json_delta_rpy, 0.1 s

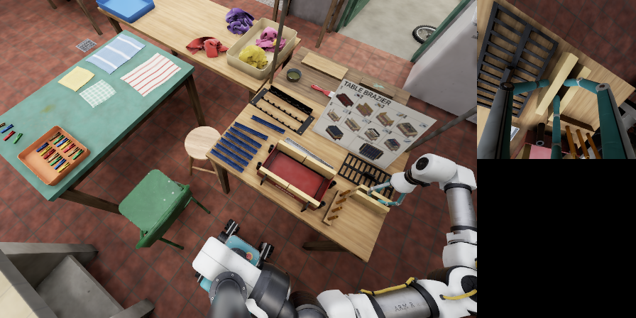R 623 -393 65, -11 0 -99, -99 5 11, 35, tips 0 -24 199, 21 12 199, -20 12 199. Base. Camera 103 22 972, 34 22 -91, 53 -85 -1

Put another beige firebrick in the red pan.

{"arm": {"position": {"x": 0.2, "y": -0.3, "z": -0.2}, "grip": 0.22}}
